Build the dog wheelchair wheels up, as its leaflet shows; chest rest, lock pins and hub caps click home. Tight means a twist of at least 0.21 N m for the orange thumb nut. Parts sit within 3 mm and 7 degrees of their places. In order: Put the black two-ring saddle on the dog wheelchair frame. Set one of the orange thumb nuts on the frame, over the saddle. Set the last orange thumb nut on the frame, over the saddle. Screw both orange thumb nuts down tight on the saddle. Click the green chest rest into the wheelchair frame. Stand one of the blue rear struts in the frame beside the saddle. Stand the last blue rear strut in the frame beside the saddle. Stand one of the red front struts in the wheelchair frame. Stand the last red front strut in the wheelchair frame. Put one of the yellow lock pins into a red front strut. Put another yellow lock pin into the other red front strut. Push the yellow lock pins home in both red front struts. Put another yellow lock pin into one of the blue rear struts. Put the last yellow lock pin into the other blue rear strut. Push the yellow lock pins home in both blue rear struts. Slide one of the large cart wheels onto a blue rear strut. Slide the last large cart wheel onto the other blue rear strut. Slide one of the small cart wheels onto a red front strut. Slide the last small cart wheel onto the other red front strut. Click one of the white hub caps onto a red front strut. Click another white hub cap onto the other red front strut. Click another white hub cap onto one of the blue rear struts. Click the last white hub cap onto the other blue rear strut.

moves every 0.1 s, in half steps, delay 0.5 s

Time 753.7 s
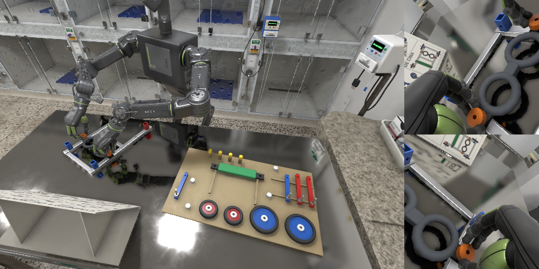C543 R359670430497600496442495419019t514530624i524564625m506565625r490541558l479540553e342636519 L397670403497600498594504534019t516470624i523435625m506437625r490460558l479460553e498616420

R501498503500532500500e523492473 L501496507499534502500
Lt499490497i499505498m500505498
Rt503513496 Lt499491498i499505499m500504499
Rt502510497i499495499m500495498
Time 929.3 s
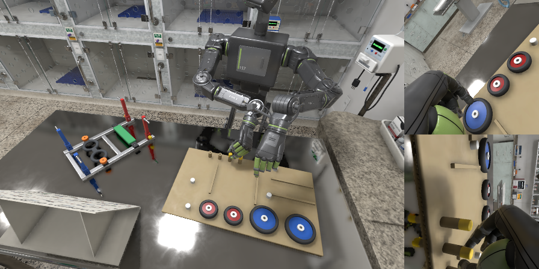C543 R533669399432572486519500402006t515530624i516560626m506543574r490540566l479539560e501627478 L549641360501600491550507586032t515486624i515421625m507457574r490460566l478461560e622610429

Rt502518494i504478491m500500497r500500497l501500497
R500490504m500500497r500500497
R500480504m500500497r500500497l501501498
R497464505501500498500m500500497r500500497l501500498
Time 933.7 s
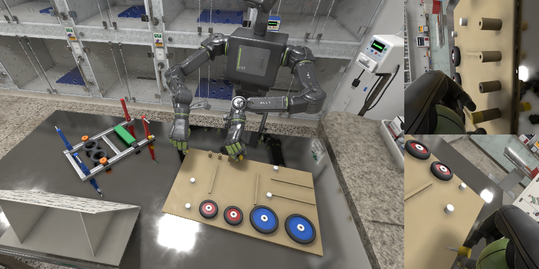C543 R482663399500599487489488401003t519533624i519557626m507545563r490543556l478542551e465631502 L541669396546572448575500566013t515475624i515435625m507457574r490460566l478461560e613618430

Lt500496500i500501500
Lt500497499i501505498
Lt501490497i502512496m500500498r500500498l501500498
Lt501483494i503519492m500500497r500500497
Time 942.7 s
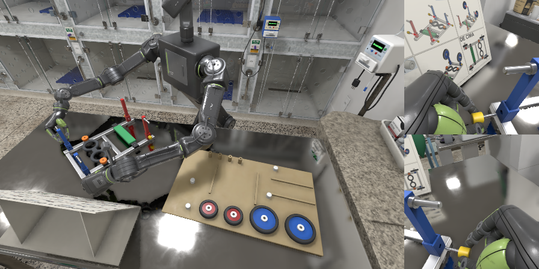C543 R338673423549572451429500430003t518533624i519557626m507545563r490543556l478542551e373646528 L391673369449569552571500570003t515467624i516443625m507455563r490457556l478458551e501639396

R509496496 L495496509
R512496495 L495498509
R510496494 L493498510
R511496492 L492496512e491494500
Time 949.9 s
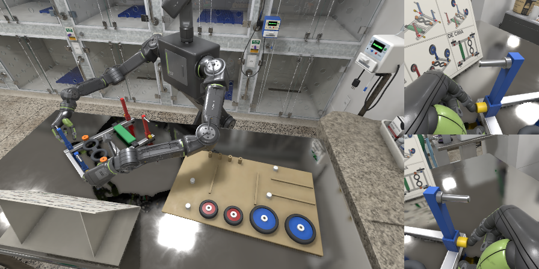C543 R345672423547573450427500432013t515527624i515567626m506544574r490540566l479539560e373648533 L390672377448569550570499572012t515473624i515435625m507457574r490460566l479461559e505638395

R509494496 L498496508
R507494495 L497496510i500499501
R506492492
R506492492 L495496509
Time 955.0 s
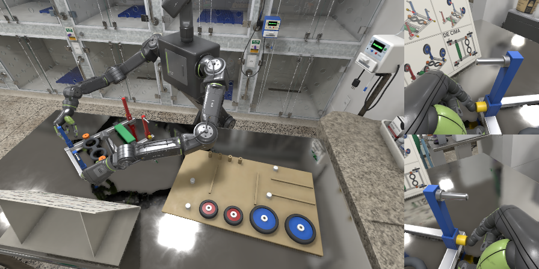C543 R345672427546572448425500434013t515527624i515566625m506544574r490540566l479539560e373649538 L388673379448571548567499574012t515473624i515434625m507457574r490460566l479461559e504637395

R507494490
R510494489 L494496512
hold
R512494490 L493498514i501500500
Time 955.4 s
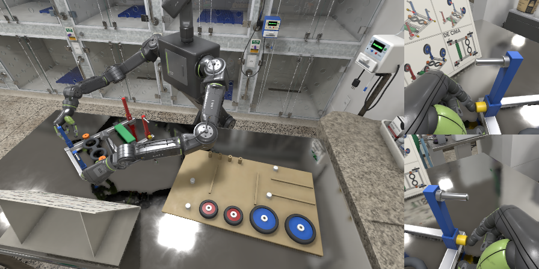C543 R345672427545572448424500435013t515527624i515566625m506544574r490540566l479539560e372648538 L388673379448571548567499574012t515473624i515434625m507457574r490460566l479461559e504637395

R515494492 L492498516
R517494493i500501500
Ri501501500
hold
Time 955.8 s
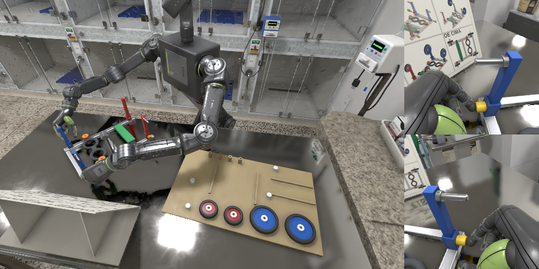C543 R345672426545573448424500435012t515527624i515566626m506544574r490540566l479539560e372648537 L388673379448571547567500574012t515473624i515434626m507457574r490460566l479461559e504637395

hold
R512498490498498499500 L496496512500502500500
R509502491i501499499 L499496506500500500500
R512502490498498499500 L496496507
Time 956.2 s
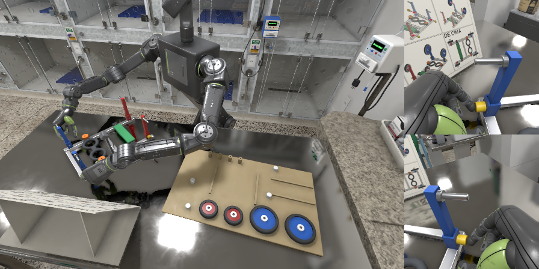C543 R345672426545573448424500435013t515527624i515567626m506544574r490540566l479539560e372648537 L388673379448571547567500575012t515473624i515434625m507457574r490460566l479461559e504637395

R514500489 L493496510
hold
Ri501500501
R516498490 L494496512i501500501
hold
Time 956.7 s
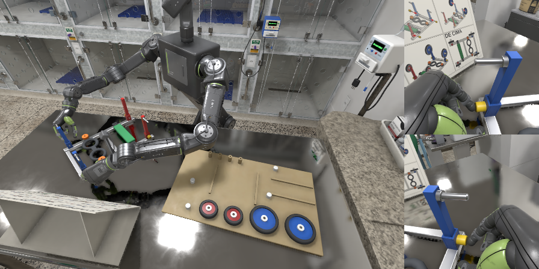C543 R345672426544573447423500436013t515527624i515566624m506544574r490540566l479539560e372648537 L388673379448571546566499575012t515473624i515434625m507457574r490460566l479461559e504637395

Ri501500501
hold
R517500488
hold
L493498514
hold
Ri501501500 Li502500500
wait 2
Ri501501501 L490496515
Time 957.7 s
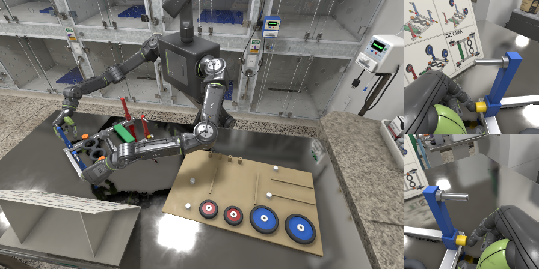C543 R345672426544573447423500436013t515527624i515566625m506544574r490540566l479539560e372648537 L388673378448572546565499576012t515473624i515434625m507457574r490460566l479461559e504637395

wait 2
R515500492498498499500i502502501 L496496512500502500500
R513500493 L498496508500500500500
R513500491
R514500489 L494496512
R514500489500498500500 Li501500500
hold
R516500490 L491496513
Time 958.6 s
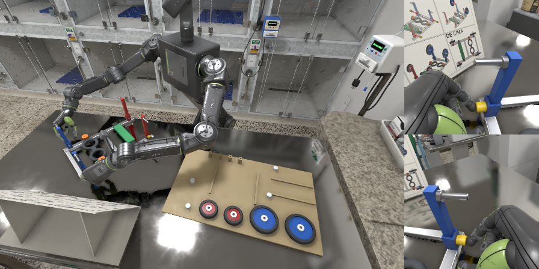C543 R345672426543573447423500437013t515527624i515566626m506544574r490540566l479539560e372648537 L388673378448572545565499576012t515473624i515434625m507457574r490460566l479461559e504637395

Li501500500
hold
Ri500501500
R516500490
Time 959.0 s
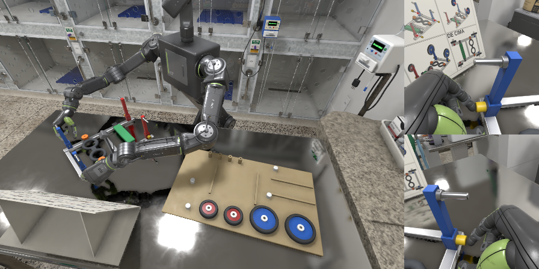C543 R345672425543573447422500437013t515527624i516566626m506544574r490540566l479539560e372648537 L388673378447572545564499576012t515473624i515434625m507457574r490460566l479461559e504637395

R516500490
Ri501501501 L493496514
R516500490 L492496516i501500501
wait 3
R513500491499498497500 L495498509500502500500
R511500492498498499500 L497498505
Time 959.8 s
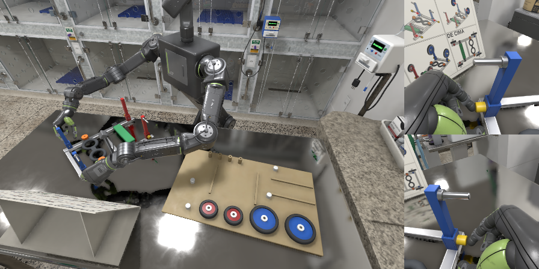C543 R345672425543573447422499437013t515527624i515566625m506544574r490540566l479539560e372648537 L388673378447572545564499577012t515473624i515433625m507457574r490460566l479461559e504637395

R512502490 L496498507500500500500
R514500489500498500500 L494496512
hold
Li501500500
Ri502501500 L494498512
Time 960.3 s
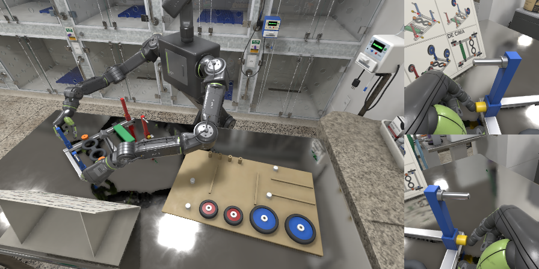C543 R345672425542573446422499438013t515527624i515566626m506544574r490540566l479539560e372648536 L388672378448573544564499577012t515473624i515434626m507457574r490460566l479461559e504637395

hold
R516500490
L493496514
hold
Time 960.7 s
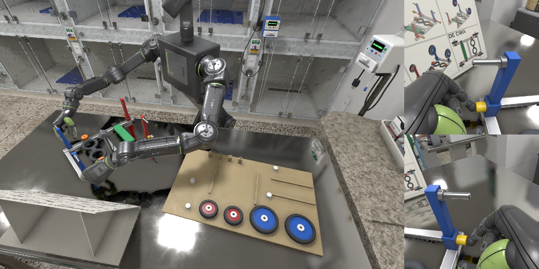C543 R345672424541574446421499438013t515527624i515567625m506544574r490540566l479539560e373648536 L388672378447573544563499578012t515473624i515433625m507457574r490460566l479461559e504636395

Ri501500500 Li501501500
hold
R516500490i502499500 L491498513
hold
L492496516
Ri502499501
hold
Ri502499501
hold
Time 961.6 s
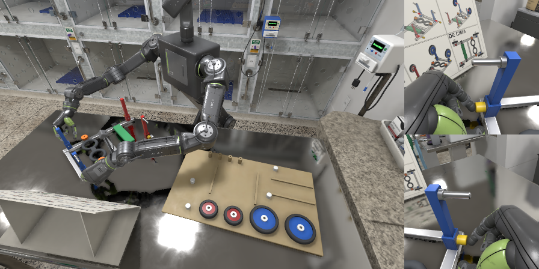C543 R345672424541574446421499438013t515527624i515567625m506544574r490540566l479539560e373648536 L388672378447573543563499578012t515473624i515434625m507457574r490460566l479461559e503636395

Ri502499500 L493498514
R513500491498498499500 L495498509
R511500492498500499500 L499496506500500500500
R512500490i502499500 L496496507
R514500489 L495496511
Ri501499500 L494498512
R515498492
hold
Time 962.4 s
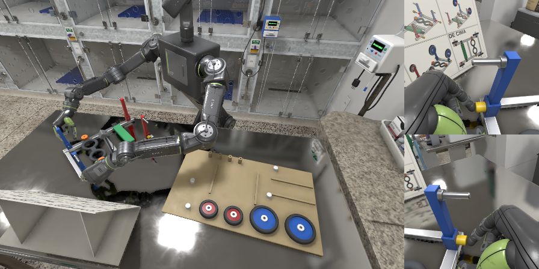C543 R345673424541573446421499439013t515527624i516566625m506544574r490540566l479539560e373648536 L388672377447573543563499578012t515473624i515434625m507457574r490460566l479461559e504636395

L493496514i502501501
R515500492
R516500490
hold
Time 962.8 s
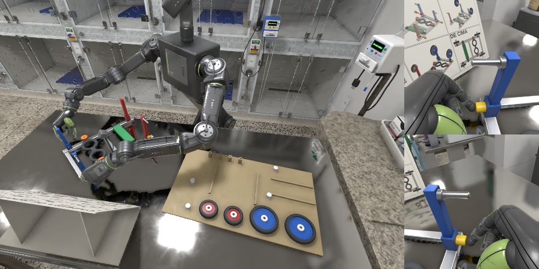C543 R345672424540573445420499440013t515527624i515566625m506544574r490540566l479539560e373649536 L388672377447574542562499579012t515473624i515434626m507457574r490460566l479461559e504636395

hold
L490498515
hold
hold
Li501500499
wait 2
Ri501500501
Li502500501
R516500490
R513500491498498499500 L497496510500502500500
R511500492498500499500 L499496506
R512500490 L496496507500500500500
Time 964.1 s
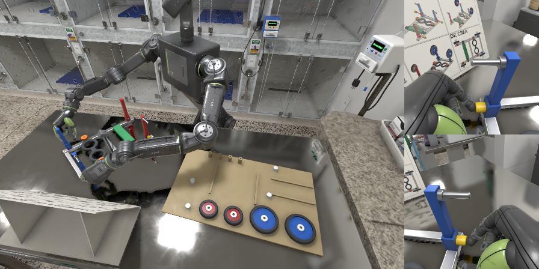C543 R345672424540573445420499440013t515527624i515566626m506544574r490540566l479539560e373649536 L388673377447574542562499579012t515473624i515434625m507457574r490460566l479461559e503636395

R514500489i501500500 L495496511
L494496512i501501500
R515500492
L491498513
Li501502500
